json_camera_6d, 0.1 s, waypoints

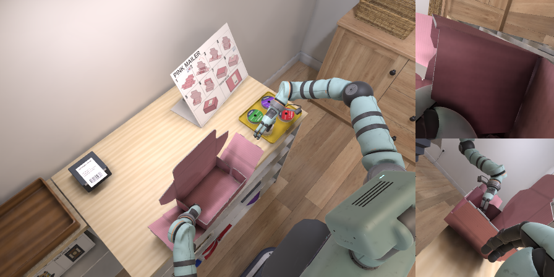R 234 -23 1234, -19 70 69, -69 41 -60, 63, tips 13 2 104, 18 78 105, 4 77 105. L -73 290 1138, -35 20 91, -66 64 -39, 0, tips 13 -34 103, 17 -44 105, 4 -44 104. Base. Camera 1131, -2 -54 -84
{"right": {"position": [0.234, -0.023, 1.234], "rotation": [0.698, 0.592, -0.402, -0.689, 0.406, -0.600], "gripper": 0.063, "thumb": [0.013, 0.002, 0.104], "index": [0.018, 0.078, 0.105], "middle": [0.004, 0.077, 0.105]}, "left": {"position": [-0.073, 0.290, 1.138], "rotation": [0.660, 0.746, 0.090, -0.665, 0.635, -0.393], "gripper": 0.000, "thumb": [0.013, -0.034, 0.103], "index": [0.017, -0.044, 0.105], "middle": [0.004, -0.044, 0.104]}, "base": [0.000, 0.000, 0.000]}

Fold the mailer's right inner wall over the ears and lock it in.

{"right": {"position": [0.228, -0.015, 1.249], "rotation": [0.666, 0.620, -0.415, -0.720, 0.388, -0.575], "gripper": 0.063, "thumb": [0.013, 0.001, 0.104], "index": [0.018, 0.078, 0.105], "middle": [0.003, 0.076, 0.105]}, "left": {"position": [-0.073, 0.292, 1.142], "rotation": [0.648, 0.752, 0.118, -0.665, 0.635, -0.394], "gripper": 0.000, "thumb": [0.014, -0.049, 0.097], "index": [0.017, -0.033, 0.100], "middle": [0.004, -0.039, 0.102]}, "base": [0.000, -0.001, 0.000]}
